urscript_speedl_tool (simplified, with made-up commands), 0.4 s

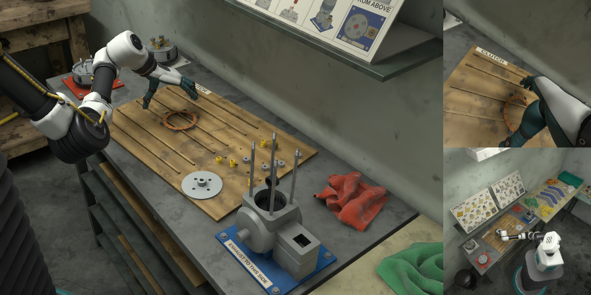R -153 691 1113, 1 100 1, 89 -1 46, 96, tips 15 -23 117, 21 117 118, 4 117 119, -13 118 115, -28 112 97. Base. Camera 759, 0 61 79, 100 0 0

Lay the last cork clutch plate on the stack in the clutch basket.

speedl(in_tool([-0.067, 0.028, 0.017, 0.00, 0.01, 0.16]), a=5)
rq_move(1)
set_thumb([0.000, 0.000, 0.000])
set_index([0.000, 0.000, 0.000])
set_middle([0.000, 0.000, 0.000])
set_ring([0.000, 0.000, 0.000])
set_little([0.000, 0.000, 0.000])
set_base([0.000, 0.000, 0.000])
